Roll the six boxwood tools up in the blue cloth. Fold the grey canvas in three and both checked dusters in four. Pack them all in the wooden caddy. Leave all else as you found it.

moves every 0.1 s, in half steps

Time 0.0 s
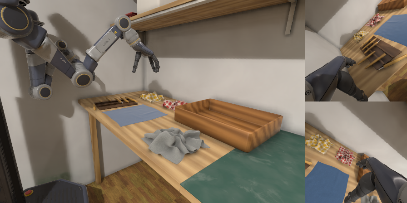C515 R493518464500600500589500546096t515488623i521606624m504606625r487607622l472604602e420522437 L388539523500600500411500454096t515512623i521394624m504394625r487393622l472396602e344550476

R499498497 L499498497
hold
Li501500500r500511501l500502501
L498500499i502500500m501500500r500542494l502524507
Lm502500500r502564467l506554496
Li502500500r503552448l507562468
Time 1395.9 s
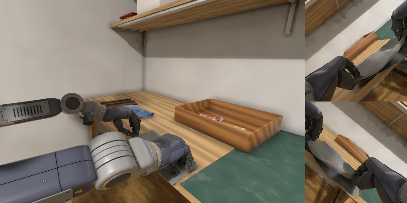C515 R519572347532587537558451565001t515536625i521552626m504553626r487551621l471552609e425545266 L487571390543588519419547464000t515460622i521445625m504444625r487446621l473444609e379545330

Rt500494498i500512499m500510499r500510500l500510500 L500494500t500516502i500486501m500488501r500487500l499487500
R498498499t500486500i500517499m500514500r500511500l500512500 L498494499t500512502i500489501r500489500l501491500
R495496497t500487500i500513499m500512500r500511500l500511500 L497494496499500502500t500507500l500492500
R494494495t500493500i500506500r500508500l500508500 L495496497t500502500
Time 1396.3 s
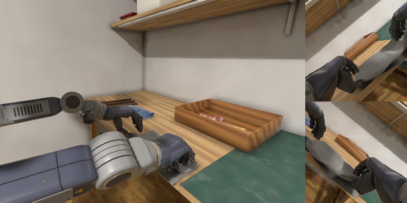C515 R518571347532587537558451565025t515527624i521567625m504567625r487564621l472565609e425545266 L487569390542589519419547464026t515474625i521433626m504433625r487432621l473432609e379545330

R492494494499500502500t500499500l501505500 L493496497499500502500
R490494493t500497500i500503500m500504500r500506500l501507500 L494496495499500502500t500502500i500497500m500497500r500497500l500497500
R489496490497500501500t500492500i500507500m500508500r500509500l501509500 L494496495499500502500t500508500i500492500m500492500r500492500l500492500
R486496487496500503500 L492496494498500504500
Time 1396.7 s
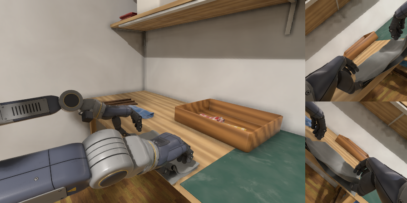C515 R517571346531588536558452566034t515523624i521571625m504571625r487572622l473574609e423544266 L486569390541589518419545464032t515477624i521429626m504429626r487429622l472427609e379545330

R486494484496500505500 L491496496497500505500
R485494486496500505500 L491494496497500505500
R488494488496500505500 L494494495497500505500
R491492491494500504500t500498500i500503500m500502500r500502500l500503500 L495494496497500507500t500502500i500498500m500498500r500498500l500497500
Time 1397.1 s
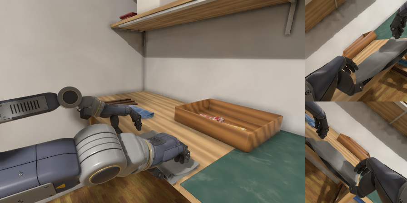C515 R514570343528590533560456567043t515518624i521575625m504576625r487576622l473578609e420542266 L484568389537591517417541463043t515482624i521424626m504424626r487424622l472422609e379545329

R496486498493500505500 L501490498497500507500
R498484504492500507500 L504488500496502509500l500498500
R501480507491498509500 L507484499495502511500
R503478508488498510500 L507482499495502511500
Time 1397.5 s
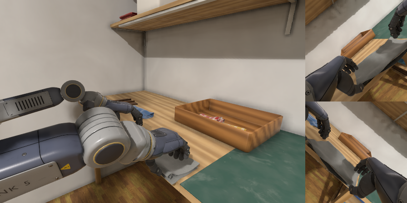C515 R513566343523593528562464570047t515516624i521578625m504578625r487578621l473581609e423544268 L485566388531594513414534462046t515484624i521423626m504423626r487422622l472420609e382547335

R505478509488498510500 L507484499495502511500
R505482509489498508500 L509486500497502512500
R507488512491498509500 L513490502497502512500
R513494515490498511500 L514494503494502513500
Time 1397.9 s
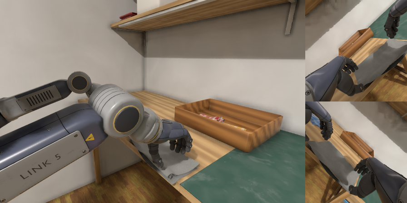C515 R514563345516597520563474573047t515516624i521578625m504578625r487578621l473581609e436548268 L487563389523597510411525462046t515484624i521423626m504423626r487422622l472420609e386550347

R516496517488498510500 L518496504494502513500
R517496519489498508500 L520496505495502511500
R515498519492498507500 L517496506496500509500e520496570
R514498513493498505500 L514496503497502505500e517494557
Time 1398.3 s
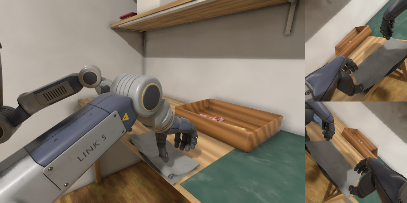C515 R518563349509599512563485576047t515516624i521578625m504578625r487578621l473581609e456551266 L491563390514599506409515462046t515484624i521423626m504422626r487422622l472420609e391550364

R506496505 L505498503
L500498500500500500500
hold
hold
